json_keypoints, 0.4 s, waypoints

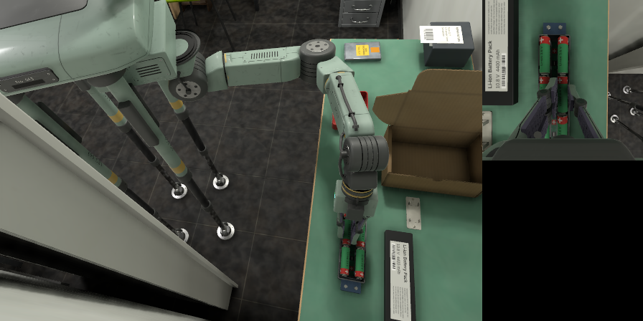R 561 -474 30, -11 -33 -94, -95 32 0, 17. Base. Camera 405 -679 813, -8 50 -86, 98 -12 -17
{"arm": {"points": [574.8, -433.6, 142.8, 578.8, -479.5, 30.5, 543.8, -467.6, 30.4]}, "base": [0.0, 0.0, 0.000]}

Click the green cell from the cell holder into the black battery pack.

{"arm": {"points": [573.9, -435.8, 144.3, 585.8, -482.8, 31.4, 536.0, -466.2, 31.5]}, "base": [0.1, 0.4, 0.000]}
